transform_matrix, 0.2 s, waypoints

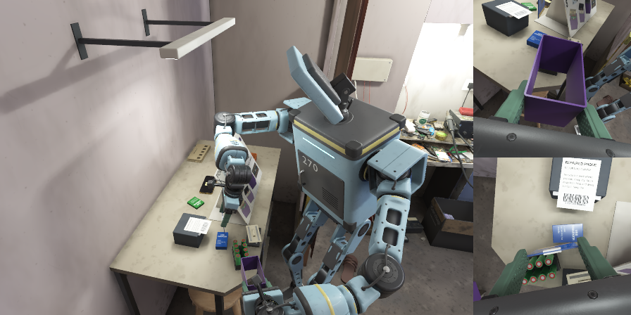R 501 -71 183, 28 -10 -95, -38 -92 -2, 68. L 530 207 142, -27 -82 -50, -95 32 -1, 59. Base. Camera 833 641 973, -40 -73 -55, -87 49 -1
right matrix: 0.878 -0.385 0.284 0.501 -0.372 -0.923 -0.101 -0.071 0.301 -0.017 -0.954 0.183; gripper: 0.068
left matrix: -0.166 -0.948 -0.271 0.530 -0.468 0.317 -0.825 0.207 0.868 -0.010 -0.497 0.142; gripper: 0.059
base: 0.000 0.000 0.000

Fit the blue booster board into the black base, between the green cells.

right matrix: 0.888 -0.361 0.286 0.478 -0.349 -0.933 -0.094 -0.027 0.301 -0.017 -0.954 0.163; gripper: 0.059
left matrix: -0.167 -0.948 -0.270 0.530 -0.467 0.317 -0.825 0.207 0.868 -0.012 -0.496 0.143; gripper: 0.050
